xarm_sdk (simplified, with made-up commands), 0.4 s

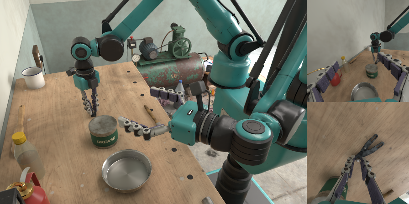R 617 -247 38, 0 0 -100, -88 -48 0, 19. L 532 120 291, 61 -79 -7, -79 -62 5, 116. Camera 649 543 619, -28 -76 -59, -94 35 1
right.set_servo_cartesian([617.2, -246.6, 37.8, -179.8, 0.2, -61.2])
right.set_gripper_position(142)
left.set_servo_cartesian([532.2, 119.6, 290.7, 146.4, -85.1, -18.5])
left.set_gripper_position(850)

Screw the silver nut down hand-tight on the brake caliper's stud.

right.set_servo_cartesian([617.0, -246.3, 38.4, -179.8, 0.2, -36.9])
left.set_servo_cartesian([532.1, 119.7, 290.8, 146.7, -85.2, -18.8])
